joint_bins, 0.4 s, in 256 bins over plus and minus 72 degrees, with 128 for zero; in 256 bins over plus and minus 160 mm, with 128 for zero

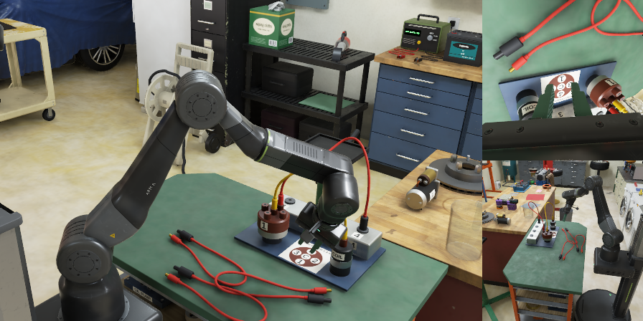R joints 43 43 69 28 78 -58, 481 -329 141, 22 43 -88, -16 90 40, 25. Torso joints 521. Base. Camera -503 -879 904, 71 56 -43, 63 -78 2

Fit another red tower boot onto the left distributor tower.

125 123 144 124 128 164 58 128 128 128 128
